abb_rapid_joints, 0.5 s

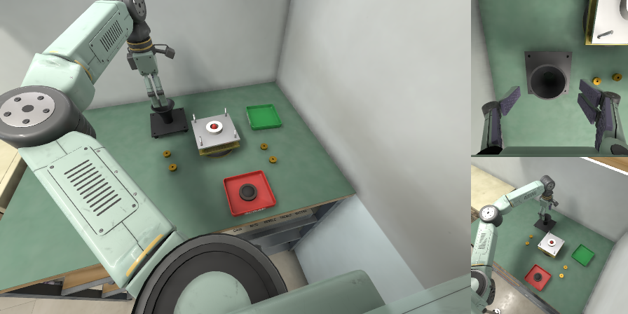R joints -41 106 87 63 76 100 63, 846 82 140, -1 -1 -100, -100 -4 1, 100. Torso joints 597. Base. Head -15 52. Camera 229 -20 519, 60 -16 -79, -26 -96 0
MoveAbsJ [-40.7,106.3,87.3,63.3,75.9,99.7,63.1], vmax, fine, tool0;
g_MoveTo 100.0;
Set_torso [596.5];
Set_base [0.0,0.0,0.0];
Set_head [-15.2,51.9];

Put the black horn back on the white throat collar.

MoveAbsJ [-41.3,104.8,88.3,65.2,77.2,97.4,62.5], vmax, fine, tool0;
Set_base [-0.1,0.0,0.0];
